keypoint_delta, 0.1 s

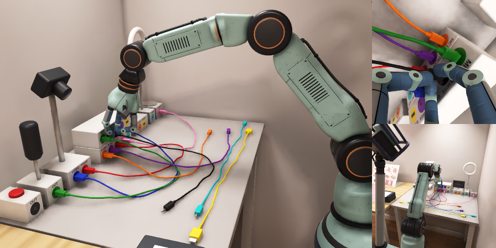R -221 362 920, -35 93 12, -88 -37 29, 6, tips 0 -10 133, 12 1 145, -12 1 145. Base. Camera 446, -1 35 94, 100 2 0

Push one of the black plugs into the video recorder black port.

R503500499492498503504502499t500505498i481496489m519496489 B500500500
